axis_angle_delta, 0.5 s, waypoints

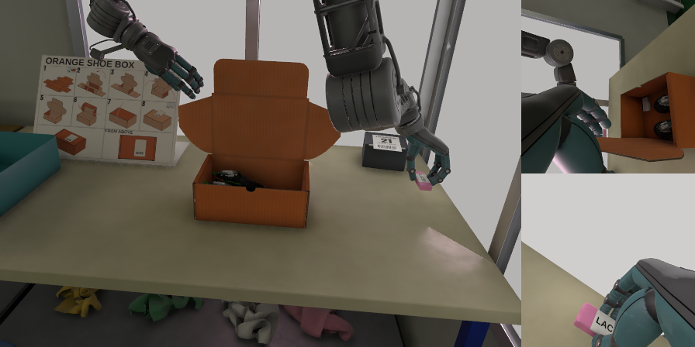R 479 -182 64, 1 -1 -100, 83 -56 1, 24, tips 16 24 124, 21 63 126, 4 64 125, -13 64 121. L -23 122 256, 65 5 -76, -13 99 -5, 65, tips 15 -7 124, 21 -87 125, 4 -87 125, -13 -87 121. Base. Camera -333 -773 495, 45 78 -43, 87 -49 4

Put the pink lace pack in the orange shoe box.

right position: -8.4 -2.9 3.9; rotation: 0.00 -0.02 1.00 46.2; gripper: 1.0; thumb: 0.0 1.1 -0.2; index: 0.0 -0.7 -0.2; middle: 0.0 -0.2 -0.1; ring: 0.0 -0.2 0.0
left position: -0.1 -0.1 0.0; gripper: 6.5; index: 0.0 0.1 0.0; middle: 0.0 0.0 0.0
base: 0.0 0.0 0.0
